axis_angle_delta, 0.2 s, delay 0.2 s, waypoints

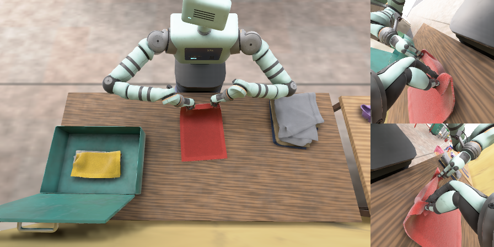R 351 -71 111, -4 0 -100, -6 100 0, 0, tips 12 32 105, 18 43 106, 2 42 106. L 336 74 111, 6 0 -100, -5 100 0, 0, tips 13 -33 104, 19 -46 107, 4 -31 101. Base. Camera 808 -77 1135, -33 -1 -94, -1 100 -1

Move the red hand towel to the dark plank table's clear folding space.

right position: 0.7 0.1 -1.0; rotation: -0.14 -0.89 -0.42 1.5; thumb: 0.6 3.5 -2.0; index: -0.2 -2.3 -1.3; middle: 0.2 -1.2 -0.7
left position: 0.4 0.2 -1.0; rotation: 0.01 -0.88 0.47 1.1; thumb: 0.5 -3.4 -2.0; index: -0.4 2.7 -1.4; middle: 0.1 0.3 -0.3
base: 0.0 0.1 0.0
